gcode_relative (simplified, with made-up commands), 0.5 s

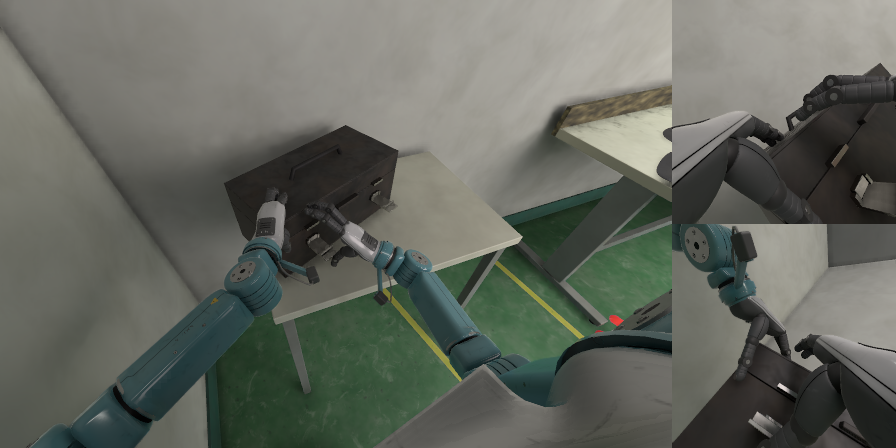R 528 -211 120, 71 62 -34, 28 19 94, 96, tips 15 -37 106, 21 129 107, 4 130 108. L 576 -155 158, 56 -36 -75, -71 26 -66, 96, tips 15 12 123, 21 -106 124, 4 -109 125. Camera 140 -40 608, 60 -34 -72, -49 -87 0

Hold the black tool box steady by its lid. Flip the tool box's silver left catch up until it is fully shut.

T1 G91 G1 X29.9 Y-1.3 Z39.2 A-2.2 B14.7 C-7.4 S96.0
T2 G91 G1 X-2.7 Y1.3 Z-8.1 A0.0 B0.0 C0.0 S94.3
T2 M100 (index) -0.3 0.9 0.4
T2 M100 (middle) 0.5 3.1 0.6
